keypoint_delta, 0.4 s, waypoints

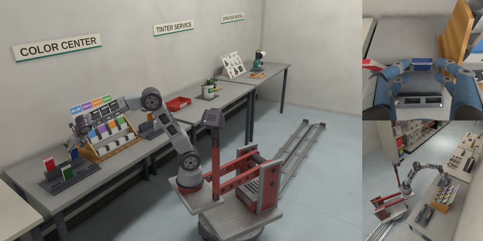R -672 743 1359, -52 74 42, 62 -1 78, 54, tips 18 -35 146, 18 35 147, -18 35 146, -18 -35 146. Base. Camera 903, -2 41 91, 100 6 0

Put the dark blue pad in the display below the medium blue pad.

R491529506499499500500500500t500500500i500500500m500500500r500500500 B500500500
